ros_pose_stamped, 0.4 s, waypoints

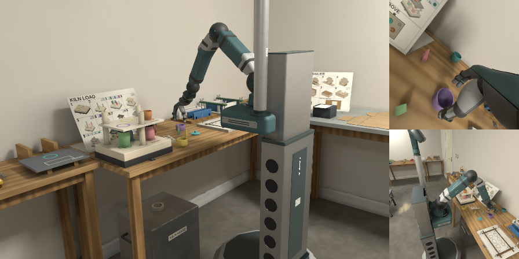R 637 -38 866, 0 0 -100, 100 -9 0, 71, tips 15 4 125, 22 90 126, 4 90 125. Base. Camera -808 1327 1326, 67 -69 -25, -72 -69 -3
pose: {position: {x: 0.6375, y: -0.0381, z: 0.8656}, orientation: {x: 0.739, y: 0.674, z: 0.000, w: 0.000}}
gripper: {position: 0.0715}
thumb: {thumb_x: 0.0150, thumb_y: 0.0037, thumb_z: 0.1248}
index: {index_x: 0.0216, index_y: 0.0903, index_z: 0.1256}
middle: {middle_x: 0.0038, middle_y: 0.0901, middle_z: 0.1252}
base: {forward: 0.0000, left: 0.0000, turn_left: 0.000}

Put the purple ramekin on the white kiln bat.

pose: {position: {x: 0.6381, y: -0.0383, z: 0.8288}, orientation: {x: 0.739, y: 0.674, z: 0.000, w: 0.000}}
gripper: {position: 0.0716}
thumb: {thumb_x: 0.0150, thumb_y: 0.0036, thumb_z: 0.1248}
index: {index_x: 0.0216, index_y: 0.0905, index_z: 0.1256}
middle: {middle_x: 0.0038, middle_y: 0.0903, middle_z: 0.1253}
base: {forward: -0.0001, left: 0.0000, turn_left: 0.000}
